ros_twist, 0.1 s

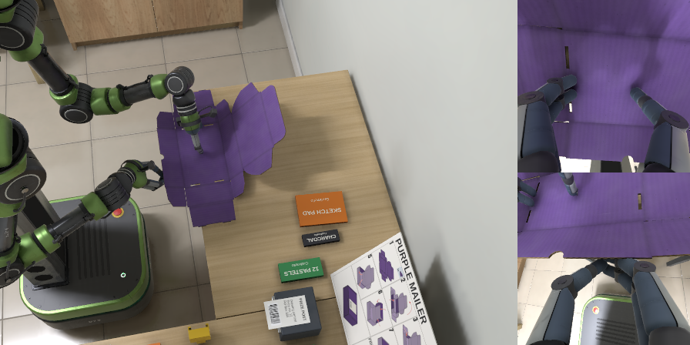R 376 -23 782, 66 21 -73, 14 -98 -15, 0, tips 0 -4 144, 12 5 146, -12 4 146. L 508 88 800, 14 2 -99, -1 -100 -2, 77, tips 0 48 145, 12 -46 147, -12 -47 146. Base. Camera 475 -935 2434, 11 46 -88, 98 -19 2

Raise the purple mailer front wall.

right_twist: {linear: {x: 0.071, y: 0.002, z: 0.107}, angular: {x: 0.00, y: 0.00, z: 0.00}}
right_gripper: {position: 0.000}
right_thumb: {thumb_x: 0.000, thumb_y: 0.000, thumb_z: 0.000}
right_index: {index_x: 0.000, index_y: 0.000, index_z: 0.000}
right_middle: {middle_x: 0.000, middle_y: 0.000, middle_z: 0.000}
left_twist: {linear: {x: 0.000, y: 0.000, z: 0.000}, angular: {x: 0.00, y: 0.00, z: 0.00}}
left_gripper: {position: 0.074}
left_thumb: {thumb_x: 0.000, thumb_y: 0.000, thumb_z: 0.000}
left_index: {index_x: 0.000, index_y: 0.000, index_z: 0.000}
left_middle: {middle_x: 0.000, middle_y: 0.000, middle_z: 0.000}
cmd_vel: {linear: {x: 0.000, y: 0.000}, angular: {z: 0.00}}
